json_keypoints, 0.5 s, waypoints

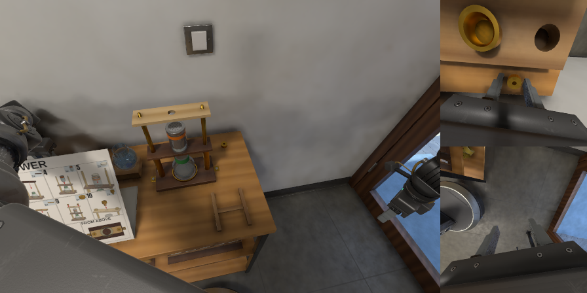R 561 -358 69, 0 0 -100, 84 -54 0, 62. L 344 828 16, 0 0 -100, -38 92 0, 41. Base. Head 21 49. Camera 122 28 691, 61 23 -76, 36 -93 0
{"right": {"points": [561.0, -357.7, 188.7, 526.8, -335.7, 68.5, 595.8, -380.3, 68.8]}, "left": {"points": [344.1, 828.1, 136.3, 332.1, 856.3, 16.3, 355.3, 800.0, 16.3]}, "base": [0.0, 0.0, 0.000], "head": [0.368, 0.862]}

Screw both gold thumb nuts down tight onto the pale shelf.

{"right": {"points": [561.1, -357.7, 188.5, 526.9, -335.7, 68.3, 596.0, -380.3, 68.6]}, "left": {"points": [344.9, 827.5, 140.6, 340.7, 836.8, 20.6, 348.3, 818.3, 20.5]}}
